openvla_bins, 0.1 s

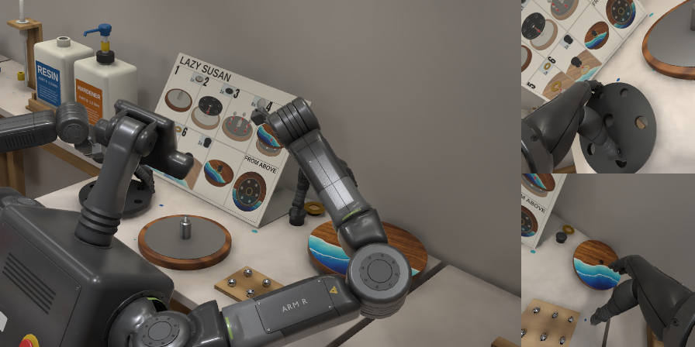R 106 58 1477, -7 89 44, 72 -26 64, 96, tips 15 -12 123, 21 106 124, 4 106 125, -13 107 122, -28 104 102. L -317 53 1797, -8 89 45, -85 18 -50, 96, tips 16 24 117, 22 -119 116, 4 -119 118, -12 -114 118, -28 -109 99. Camera 890, 7 -89 -45

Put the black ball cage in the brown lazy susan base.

128 128 128 128 128 128 255 128 128 128 128 128 128 128 128 128 128 128 128 128 128 128 128 128 128 128 128 128 255 128 128 128 128 128 128 128 128 128 128 128 128 128 128 128
